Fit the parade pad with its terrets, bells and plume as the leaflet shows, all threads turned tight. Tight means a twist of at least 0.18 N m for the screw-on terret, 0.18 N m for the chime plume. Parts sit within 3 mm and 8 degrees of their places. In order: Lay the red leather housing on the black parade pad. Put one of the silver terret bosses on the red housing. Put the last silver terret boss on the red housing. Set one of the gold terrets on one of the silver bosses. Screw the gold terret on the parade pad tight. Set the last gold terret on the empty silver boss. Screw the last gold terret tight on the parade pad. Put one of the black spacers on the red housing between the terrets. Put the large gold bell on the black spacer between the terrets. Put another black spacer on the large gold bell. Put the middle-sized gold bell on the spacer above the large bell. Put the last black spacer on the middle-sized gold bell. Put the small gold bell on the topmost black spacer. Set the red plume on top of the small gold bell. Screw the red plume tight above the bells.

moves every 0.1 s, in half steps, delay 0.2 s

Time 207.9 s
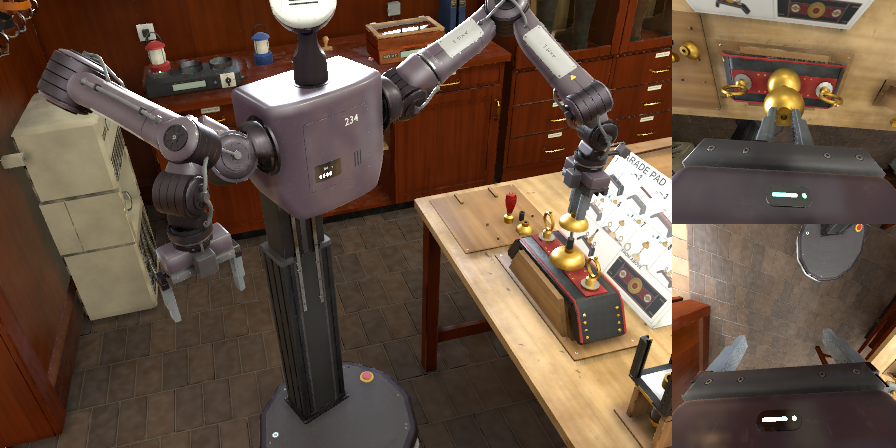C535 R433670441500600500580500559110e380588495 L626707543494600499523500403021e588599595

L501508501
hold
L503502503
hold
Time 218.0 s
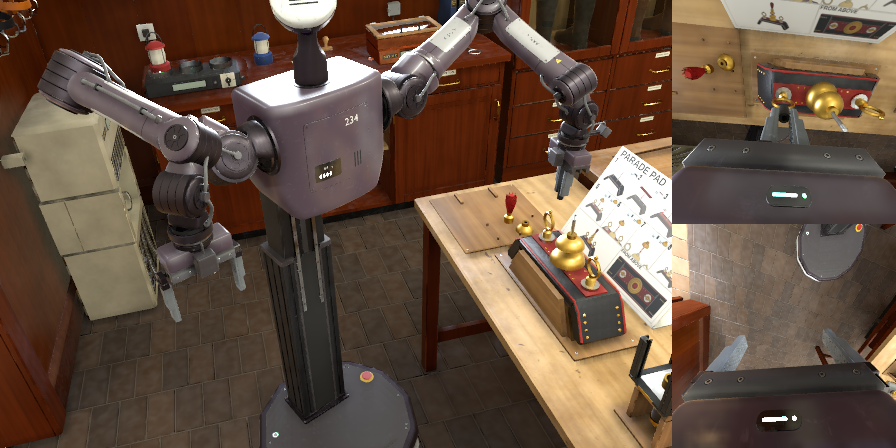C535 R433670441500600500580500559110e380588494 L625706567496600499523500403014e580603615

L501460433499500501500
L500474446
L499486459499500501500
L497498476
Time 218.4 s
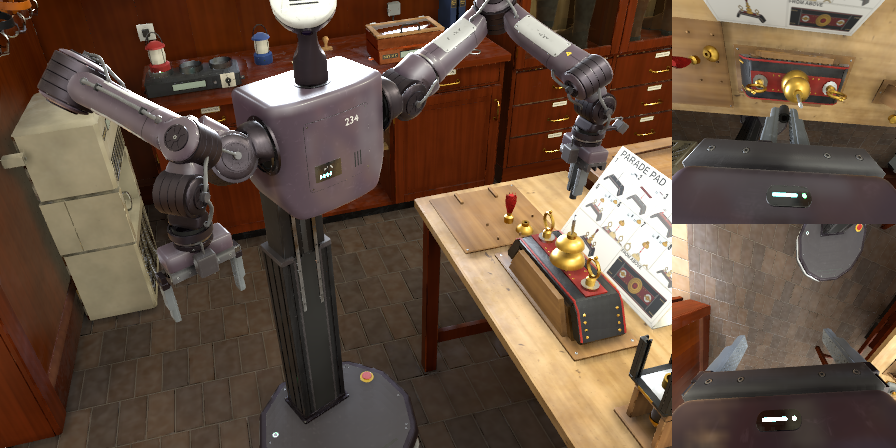C535 R433670441500600500580500559110e380588494 L626695550494600499523500403014e584601606

L499504489
L500508497
L499508501
hold
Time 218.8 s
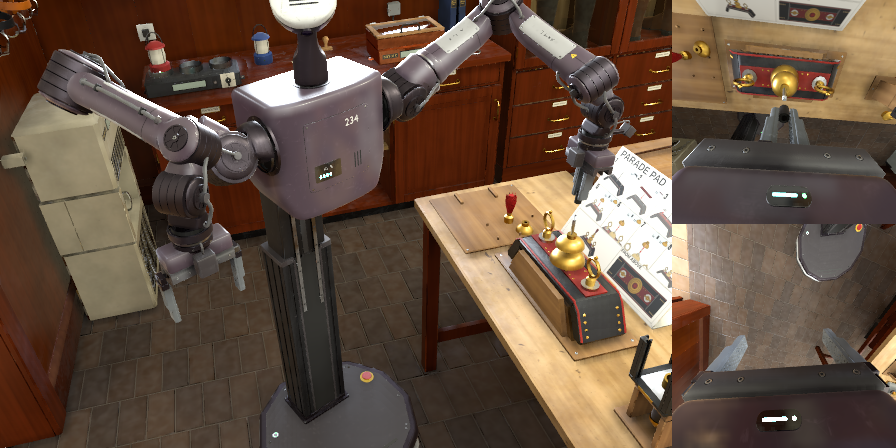C535 R433670441500600500580500559110e380588495 L626694544494600498523500403014e586600601

L499500501
hold
hold
hold
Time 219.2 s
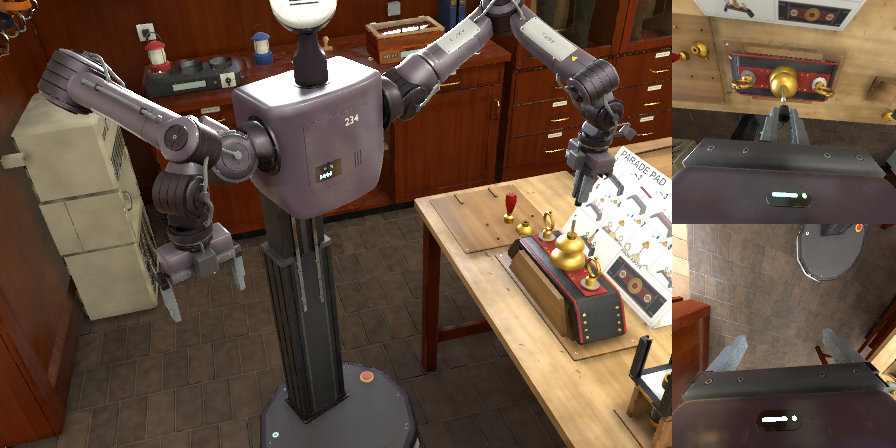C535 R433670441500600500580500559110e380588495 L626696544494600498523500403014e586600601

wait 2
L496504502
L496512502
L496520502
L497524503
L499522501
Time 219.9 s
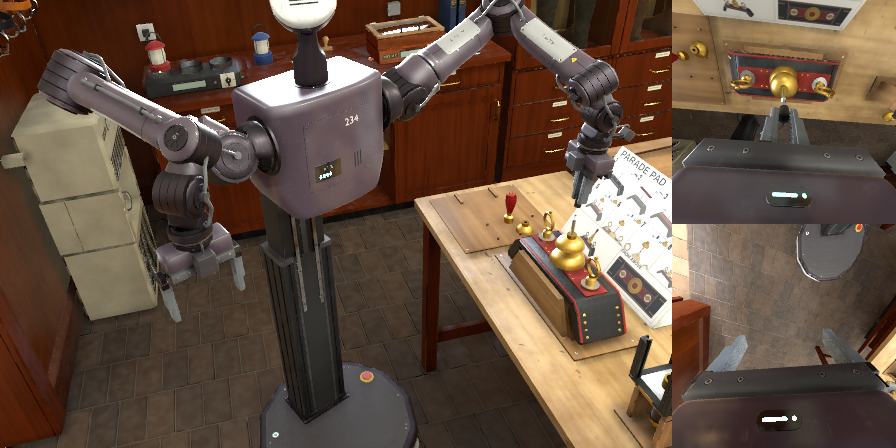C535 R433670441500600500580500559110e380588495 L626697543494600498523500403014e587601601

L499516501
L499510501
L497508503
L496508502
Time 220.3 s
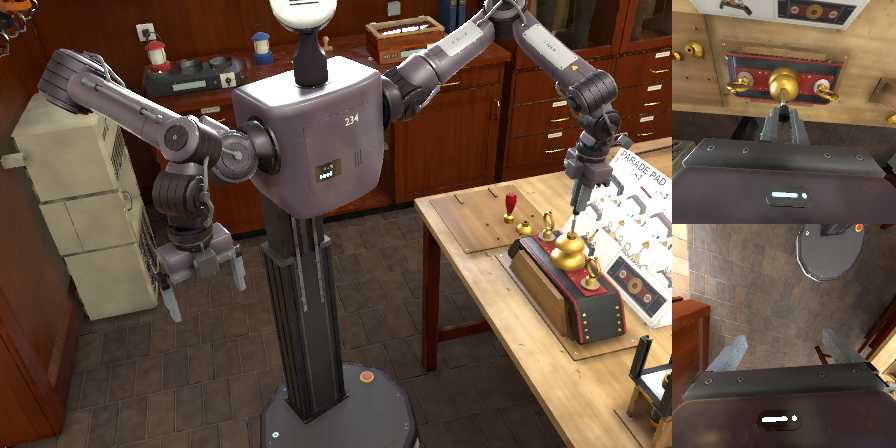C535 R433670441500600500580500559110e380588495 L626702543494600498523500403014e588603600

L497506500
L499502501
hold
hold
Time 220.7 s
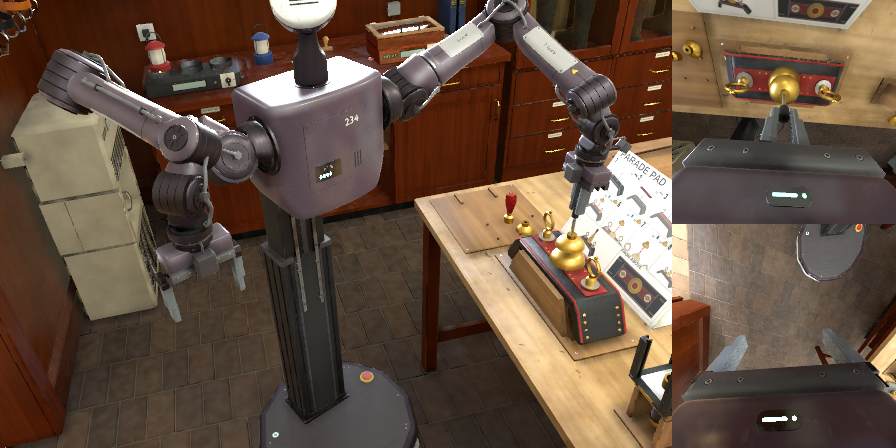C535 R433670441500600500580500559110e380588495 L626704543494600498523500403014e589604600

hold
L499500501
L500504500
L501506501
L500506503
L500506503
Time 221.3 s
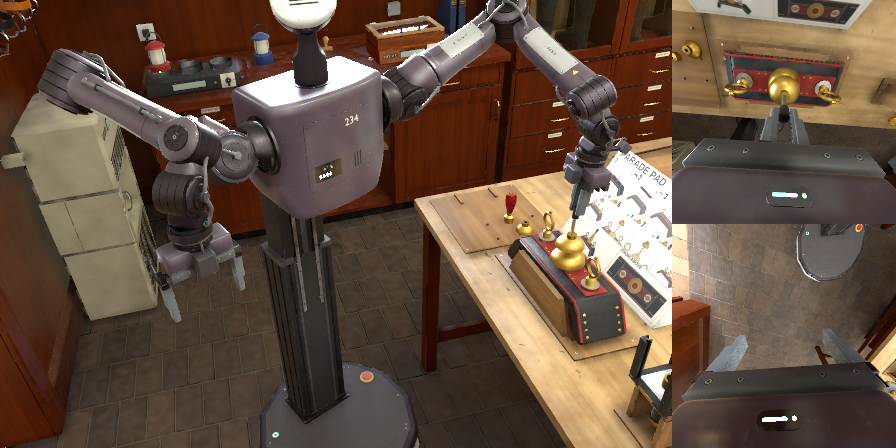C535 R433670441500600500580500559110e380588495 L626705543494600498523500403014e589604600

L500508503
L500506503
hold
hold
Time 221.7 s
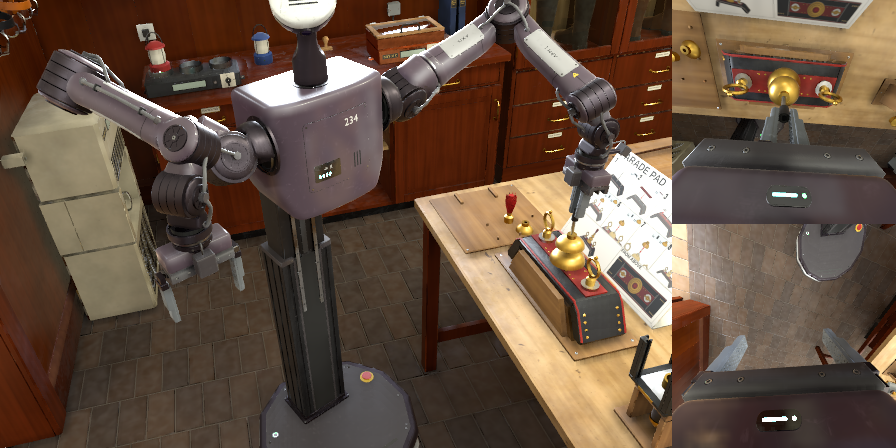C535 R433670441500600500580500559110e380588494 L626707543493600498523500403014e589605599

L500502503501500496500
L500506503501500493500
L499506501501500493500
L497508500501500493500
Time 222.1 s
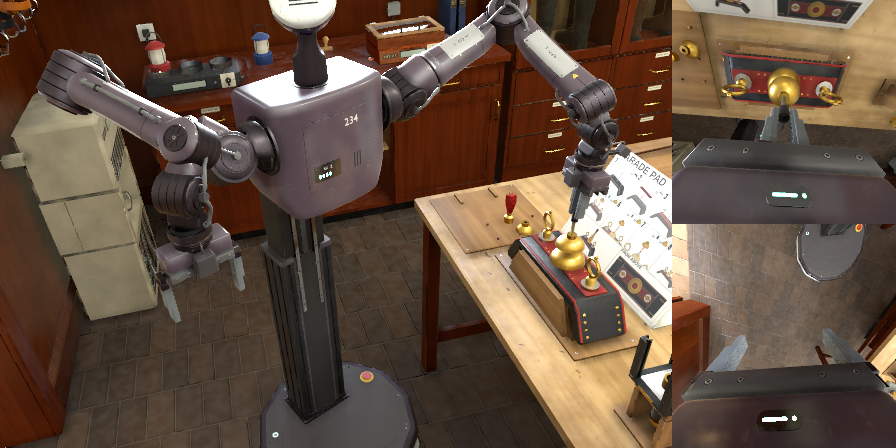C535 R433670441500600500580500559110e380588494 L626707543494600499523500403014e589605599

L496518502503500494500
L497526503
L499528501
L499526501499500499500
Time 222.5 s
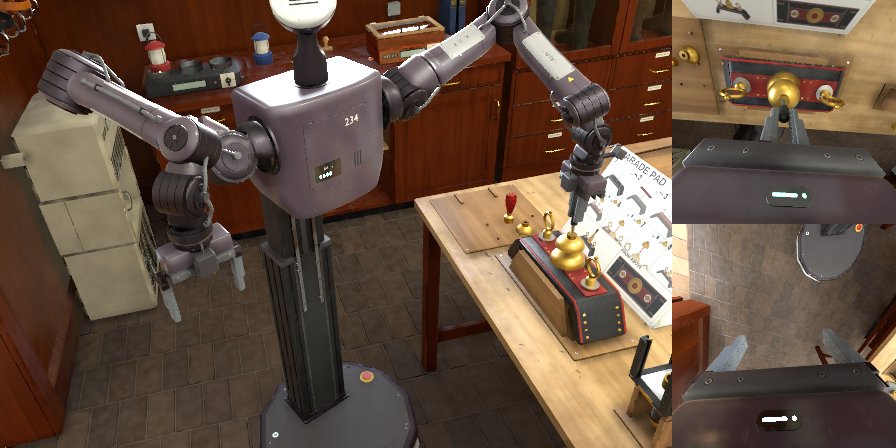C535 R433670441500600500580500559110e380588494 L626710543500600500523500403014e590606599

L496518502
L497512503500500500516
L499504501
hold
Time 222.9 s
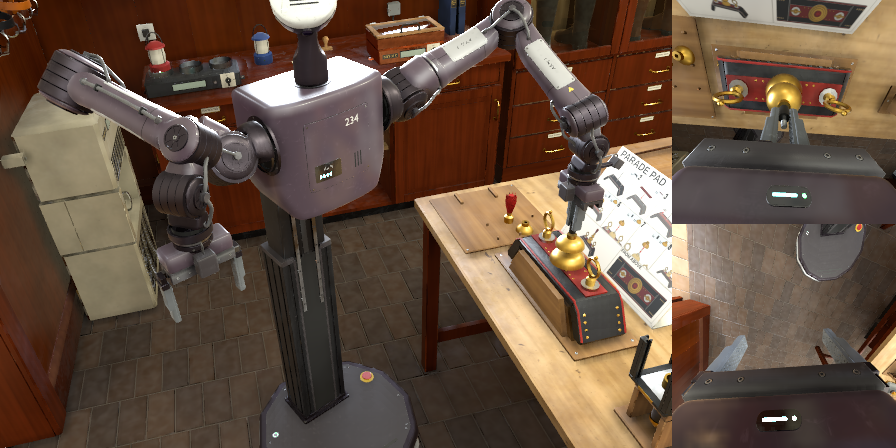C535 R433670441500600500580500559110e380588495 L626716543500600500523500403014e591608599

hold
hold
hold
hold
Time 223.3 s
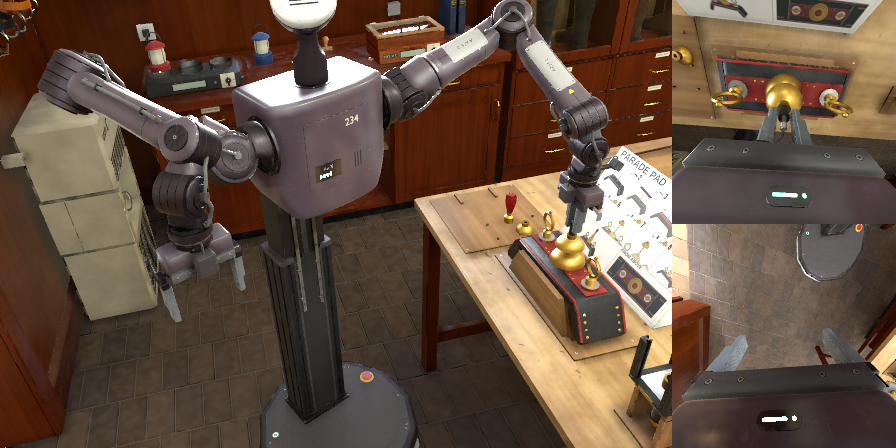C535 R433670441500600500580500559110e380588495 L626717543500600500523500403026e591608598

hold
L499494501
L499486501
L497470503
L497456503500500500507
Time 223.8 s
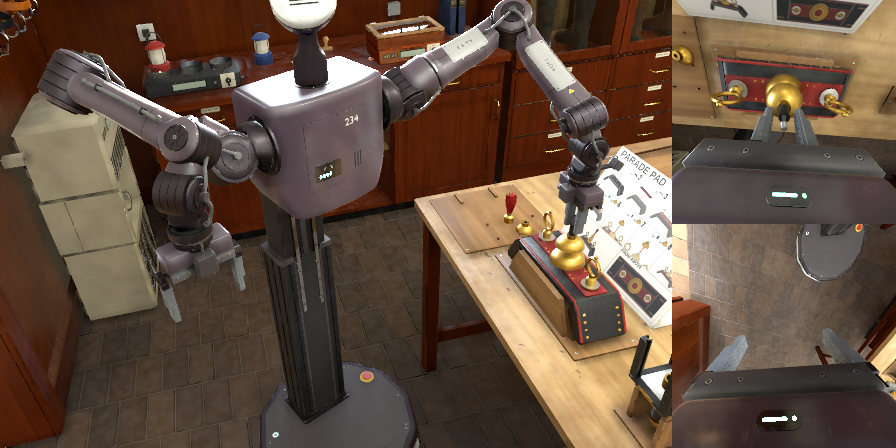C535 R433670441500600500580500559110e380588495 L626716543500600500523500403030e591608598

L495442512500502500500
L494436522
L495444536500506500500
L496460550500508500500e474482535
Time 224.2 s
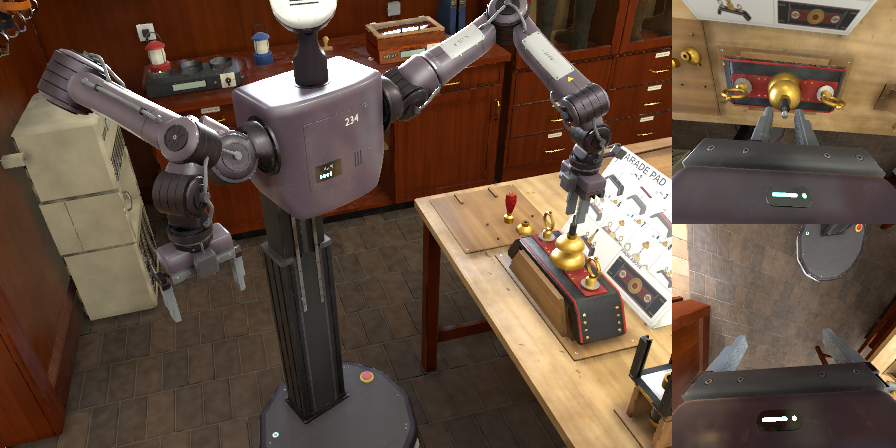C535 R433670441500600500580500559110e380588495 L626707544500600500522500403030e589605601

L495486565500510500500
L494510575500512500500
L492536581500512500500
L492552584500512500500
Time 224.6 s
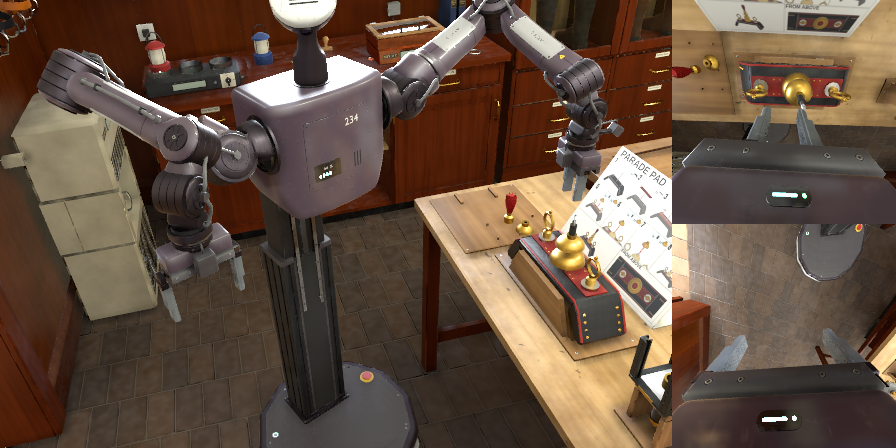C535 R433670441500600500580500559110e380588494 L625699555500600500517500401037e582602610

L492560584501512501500
L493562583503512500500
L493562583501512499500
L492562584500512500500
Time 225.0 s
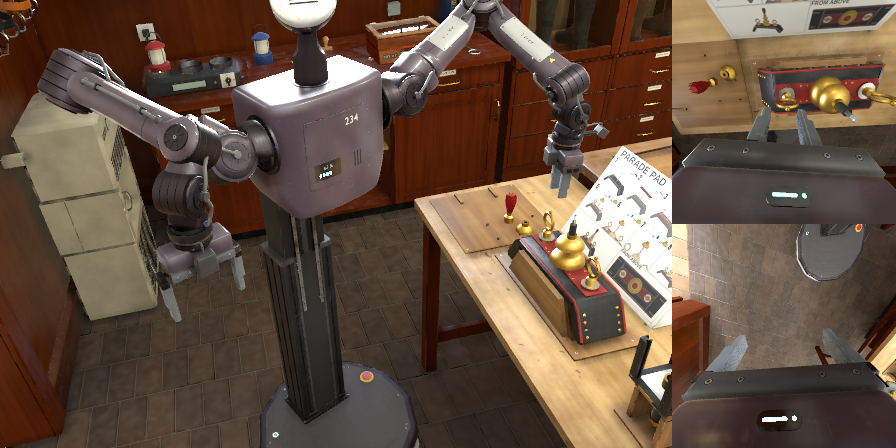C535 R433670441500600500580500559110e380588494 L624709573500600499507499400037e577602618

L490562583500512500500
L492562581499514499500
L493564580499514499500
L493566580501512499500
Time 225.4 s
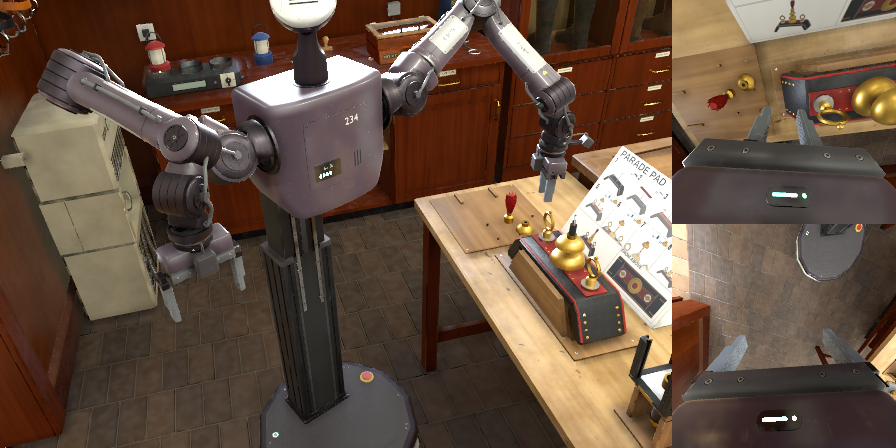C535 R433670441500600500580500559110e380588494 L623724591499600500498500400037e576603620

L492566571501510499500
L493564558500508500500
L494560546500506500500
L495556533501506499500
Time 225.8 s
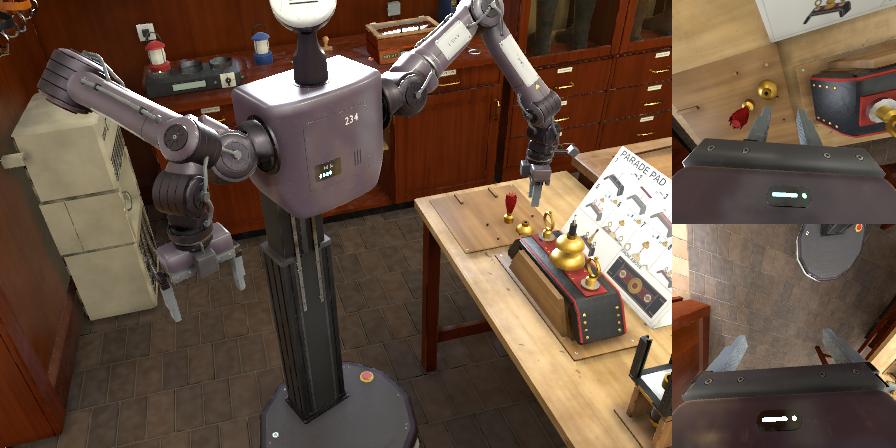C535 R433670441500600500580500559110e380588494 L621739608500600500488500401037e578608621

L495546520
L498532509
L499520504
L497512500
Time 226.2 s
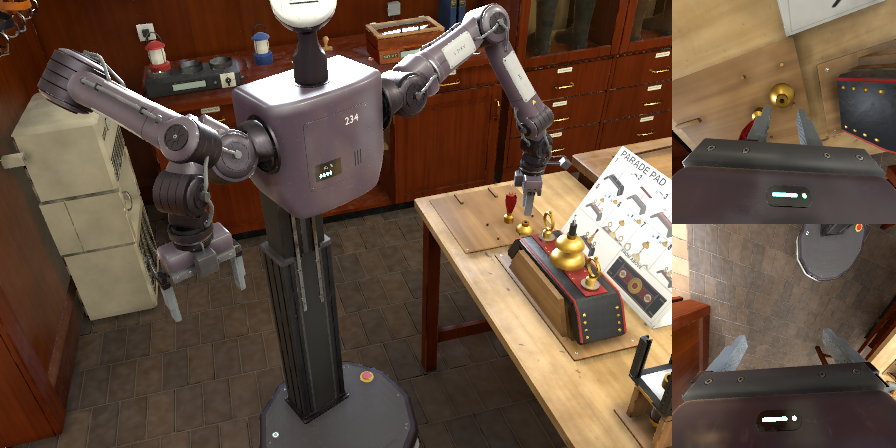C535 R433670441500600500580500559110e380588494 L621752616500600500484500401037e582616621

L497504500
hold
hold
hold
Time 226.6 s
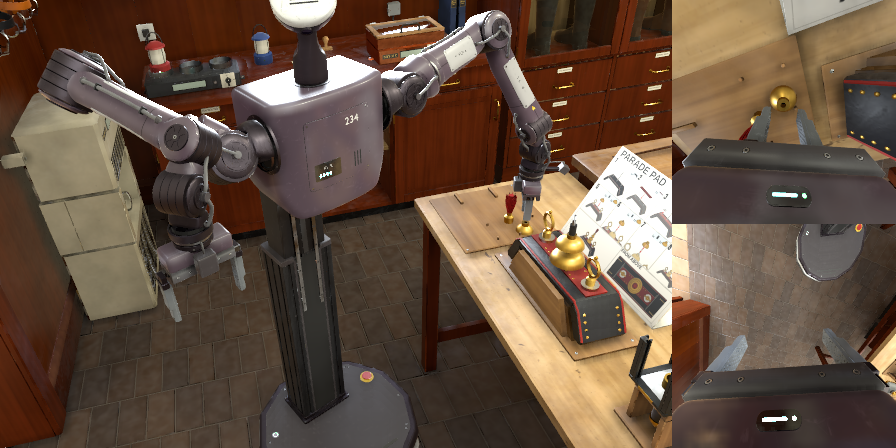C535 R433670441500600500580500559110e380588494 L621755616500600500484500401037e583619621

hold
L499504501
L500510500
L500520500
L501528501
L500528503
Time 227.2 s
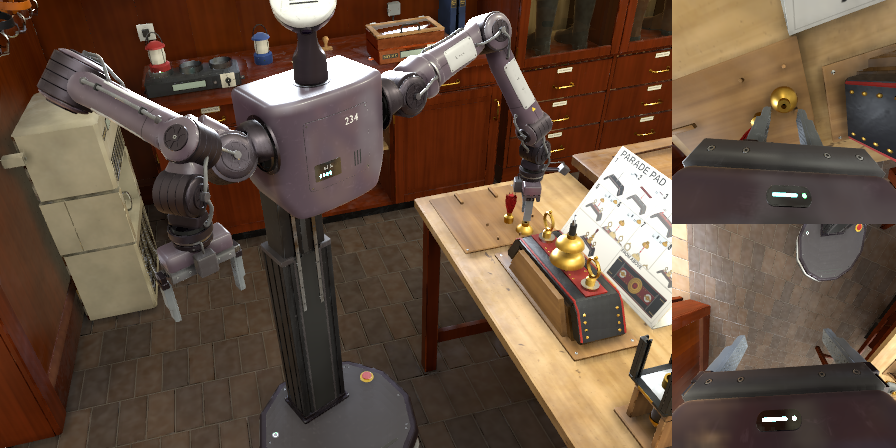C535 R433670441500600500580500559110e380588494 L621756616500600500484500401037e583620621

L499524501
L497516500
L497508500
L499502501
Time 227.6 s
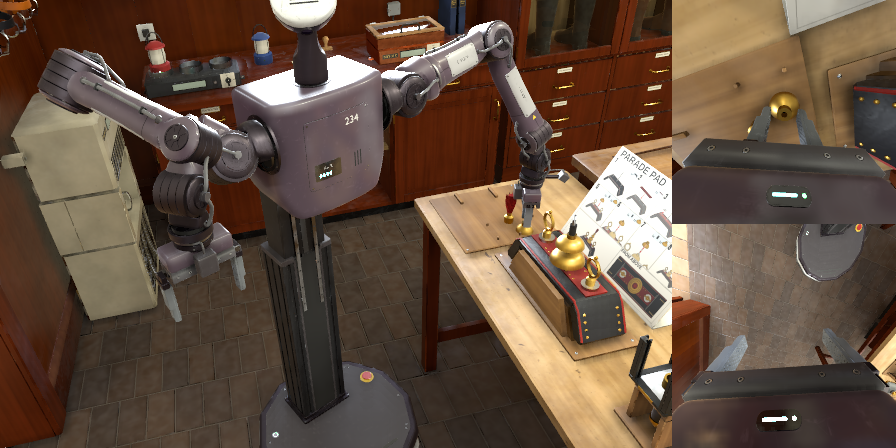C535 R433670441500600500580500559110e380588494 L622762616500600500484500401037e585626621

L497500500
hold
L497498500500500500463
hold
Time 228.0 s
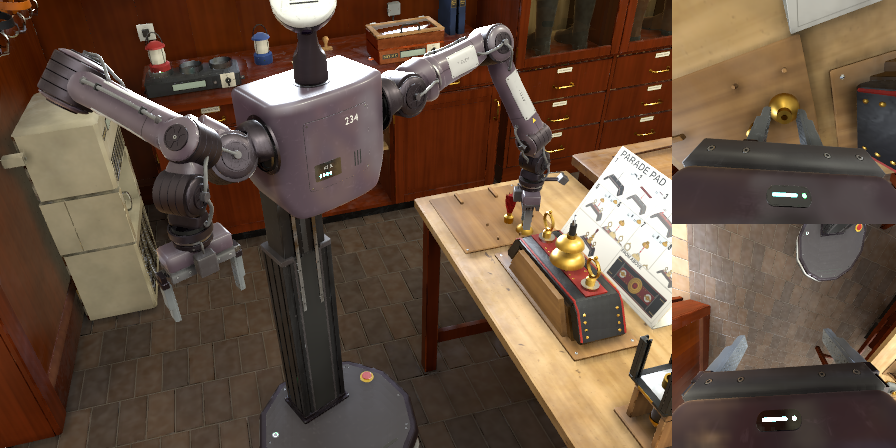C535 R433670441500600500580500559110e380588494 L621764616500600500484500401037e585627621

hold
hold
hold
hold
hold
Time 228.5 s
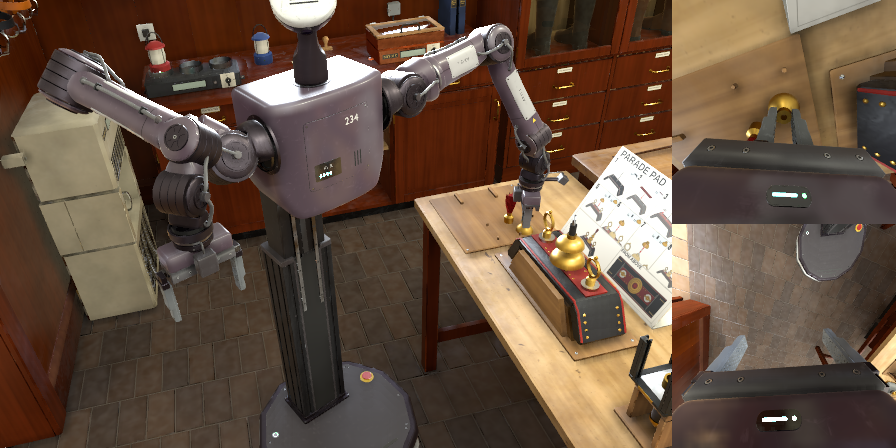C535 R433670441500600500580500559110e380588494 L622764616500600500484500401020e585627621

hold
L497492500
L499484499
L499468499
L498454496
L497436489
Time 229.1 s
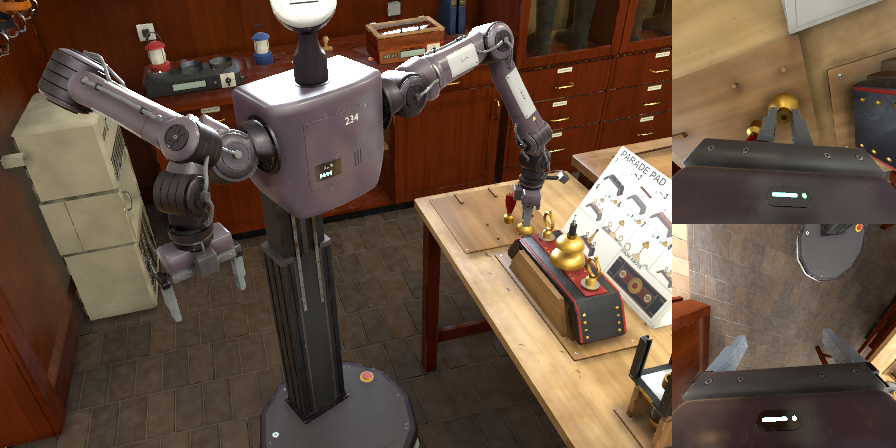C535 R433670441500600500580500559110e380588494 L622762616500600500484500401019e585626621

L498422482
L500414470499500501500
L501412460
L501412448
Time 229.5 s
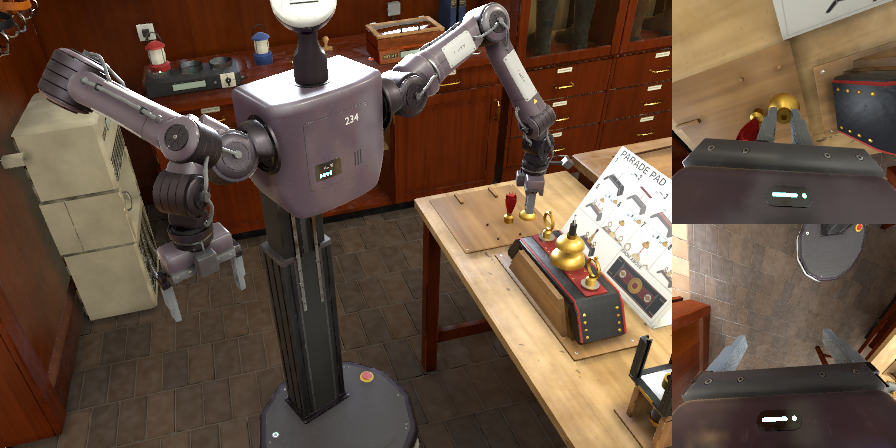C535 R433670441500600500580500559110e380588494 L622747613500600500484500401019e582615621

L501418436500500503500
L502422429
L504426423
L504430420500500503500
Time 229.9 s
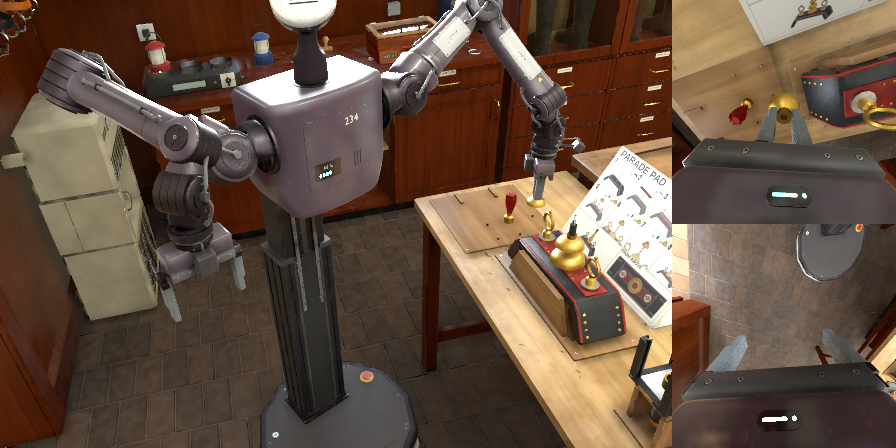C535 R433670441500600500580500559110e380588494 L622728600499600500484500401019e576603620

L503432419
L504432420
L504432420500500503500
L503432419
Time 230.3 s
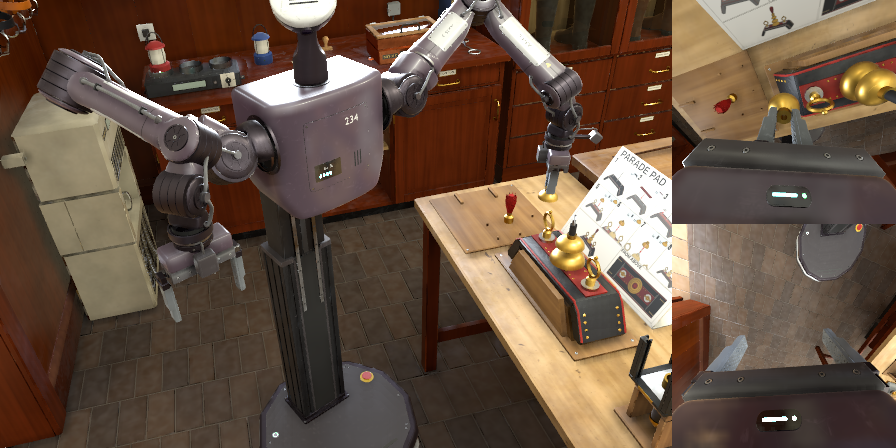C535 R433670441500600500580500559110e380588494 L624713582497600500484500401019e575599618

L503434419
L504438418499500501500
L503444416500500503500
L502462423
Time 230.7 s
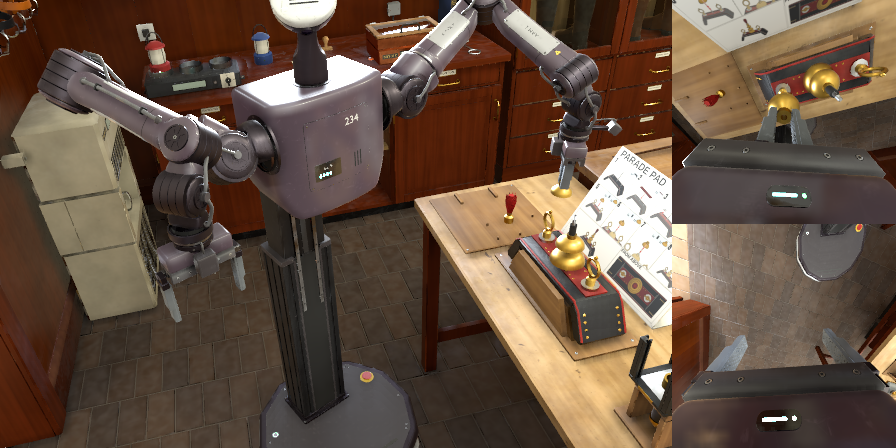C535 R433670441500600500580500559110e380588494 L625698564496600501484500401019e578597613

L502480432499500501500
L501500448
L501516463
L500530479
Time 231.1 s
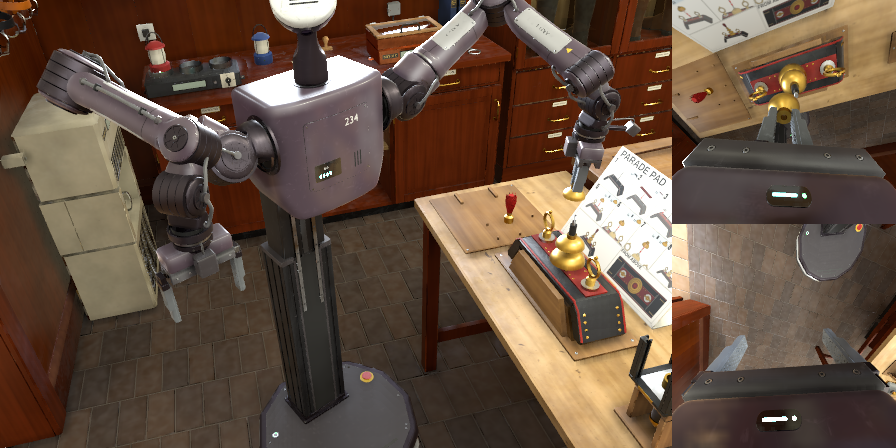C535 R433670441500600500580500559110e380588494 L626692548494600501484500401019e582595602

L500538492
L499534499
L499524501
L499514501
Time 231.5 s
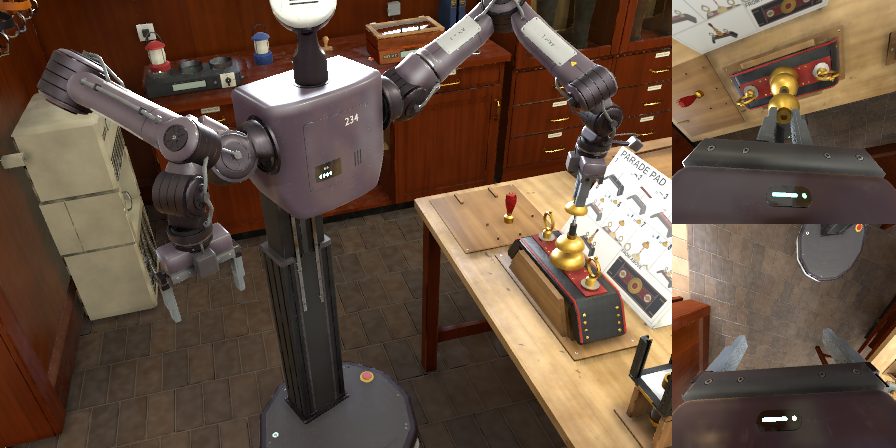C535 R433670441500600500580500559110e380588495 L626699543494600501484500401019e586597597

L497508500
L497504500
hold
hold
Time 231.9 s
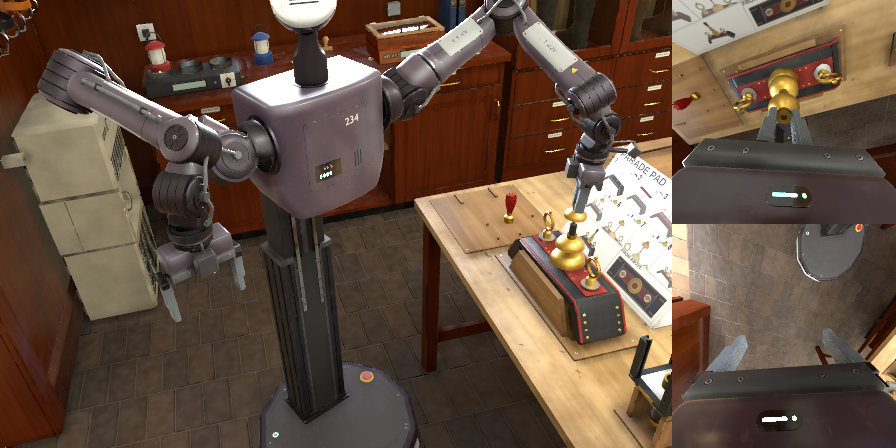C535 R433670441500600500580500559110e380588495 L626703543494600501484500401019e587599596

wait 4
L497504503
L497510503
L497512503
L499512501
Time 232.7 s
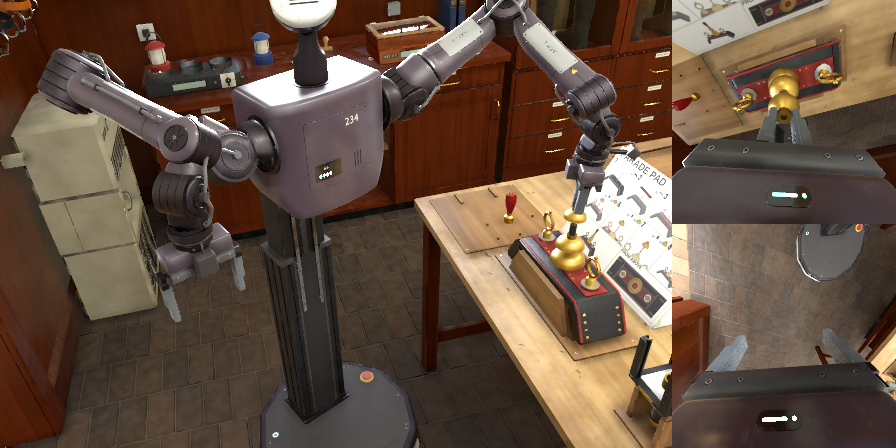C535 R433670441500600500580500559110e380588494 L626704543494600501484500401019e588600596

L499510501
L499508501
hold
hold
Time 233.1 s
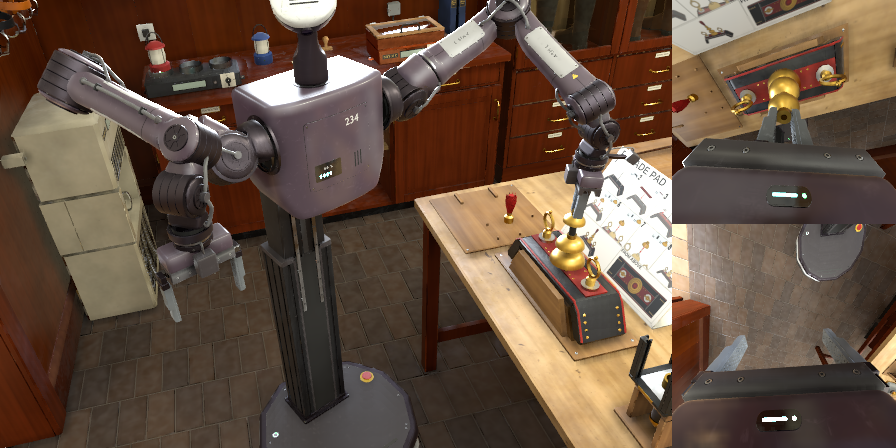C535 R433670441500600500580500559110e380588494 L626707543494600501484500401019e588601596

hold
L499500501
L500504500
L501506501
L501506501
L501508501
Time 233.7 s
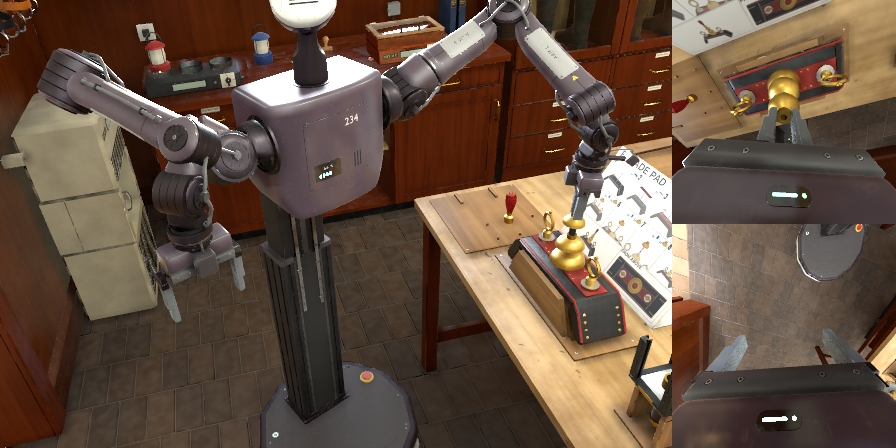C535 R433670441500600500580500559110e380588494 L626707543494600501484500401019e589601596

L501508501
L503506503500500500500
hold
hold
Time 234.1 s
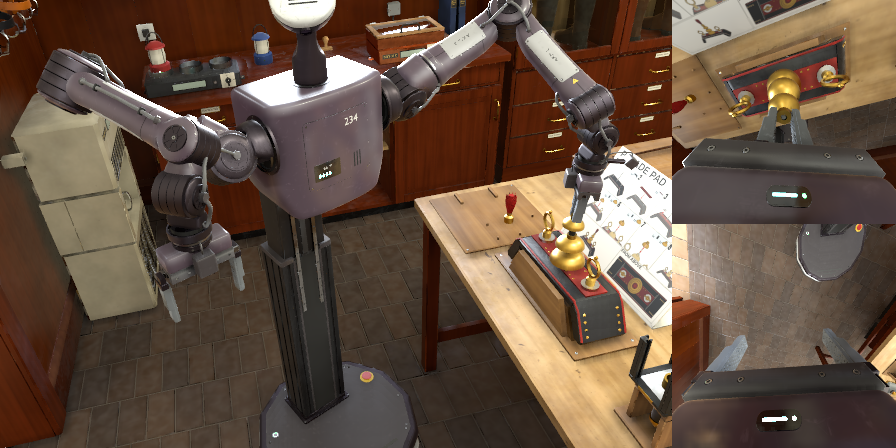C535 R433670441500600500580500559110e380588494 L626709543494600501484500401019e589602595

hold
L501500501500500497500
L501502501500500494500
L500506503498500493500
L499506501497500492500
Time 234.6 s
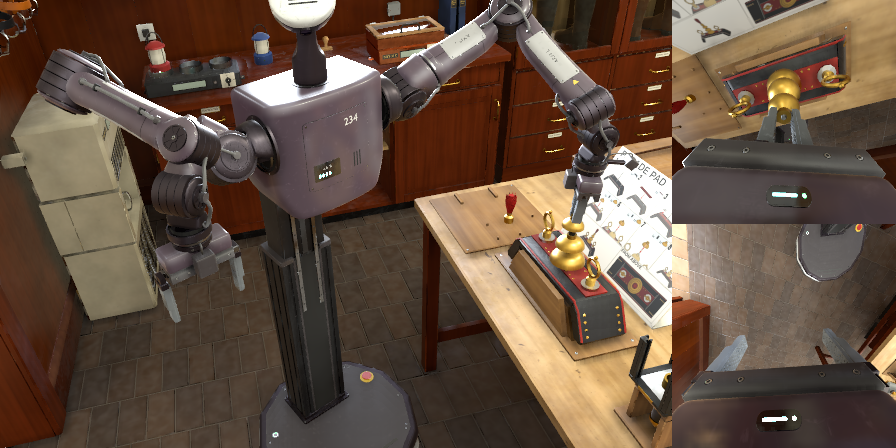C535 R433670441500600500580500559110e380588494 L626710543494600501484500401019e590602595

L499504501498500493500
L497502503
L497502503
L499506501500500500517
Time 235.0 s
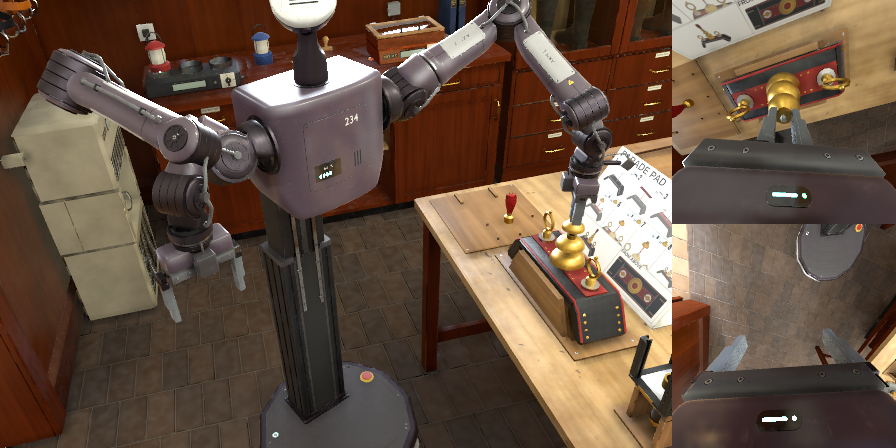C535 R433670441500600500580500559110e380588494 L626711543499600500484499401019e589603597

hold
hold
hold
hold
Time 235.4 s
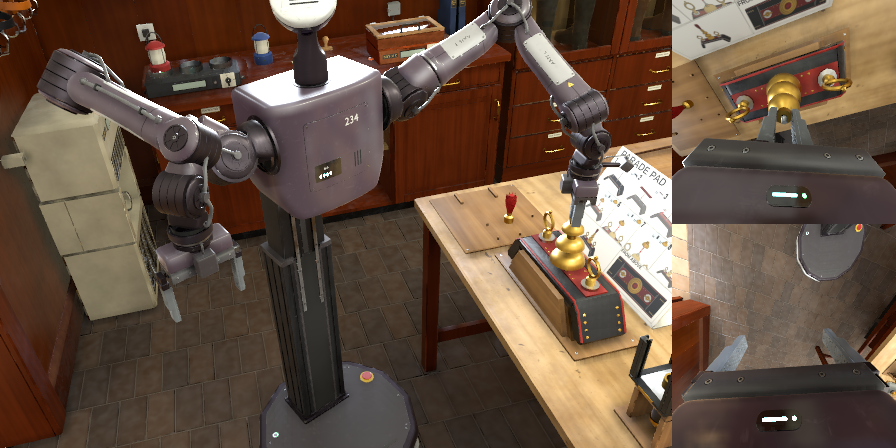C535 R433670441500600500580500559110e380588494 L626712543499600500484500401019e590604597

hold
hold
hold
L496492502
L496484502
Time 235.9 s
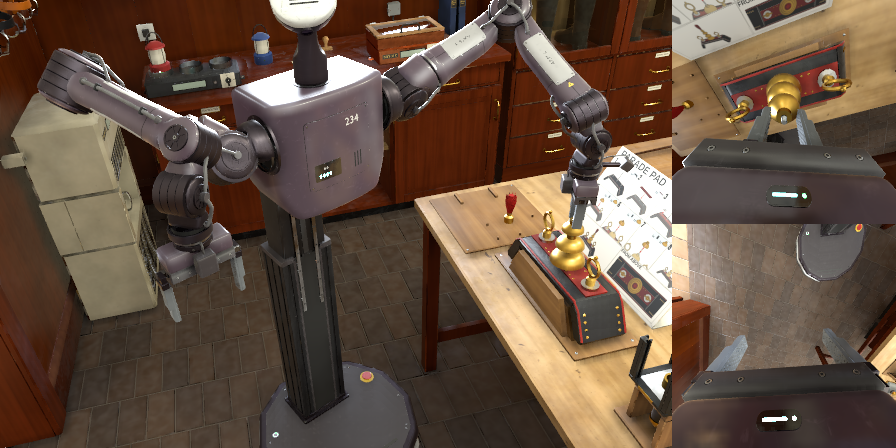C535 R433670441500600500580500559110e380588494 L626712543500600500484500401036e590604597

L497472503
L497462506500498500509
L495462517500490500500
L493466532500482500500
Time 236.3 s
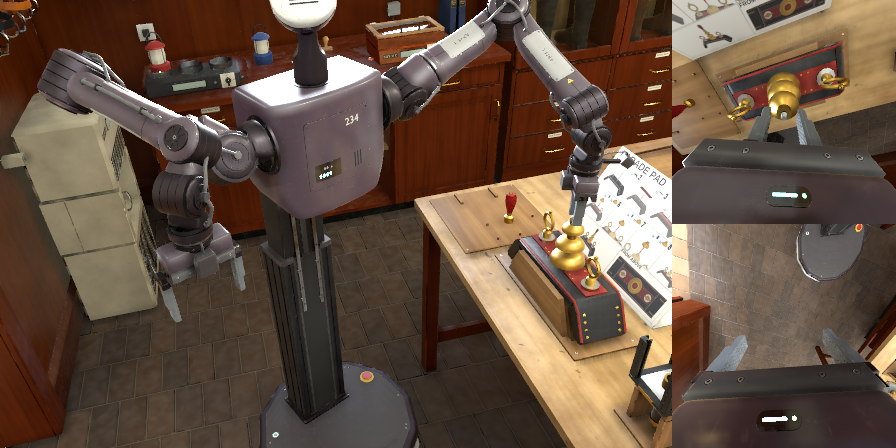C535 R433670441500600500580500559110e380588494 L626709544500600500484499401036e588602598

L491476549501474499500
L488490564501466499500
L484510577500458500500e475512555
L485528586500452500500e470508551
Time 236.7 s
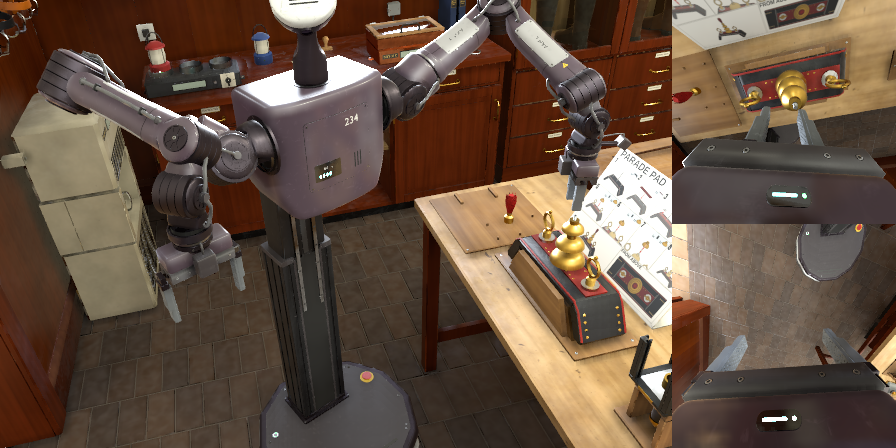C535 R433670441500600500580500559110e380588494 L625702550500600500497500400045e585601606

L484538590500448500500e468504544
L482542592500448500500e467498540
L481542593501448501500e469492531
L481542593501448501500
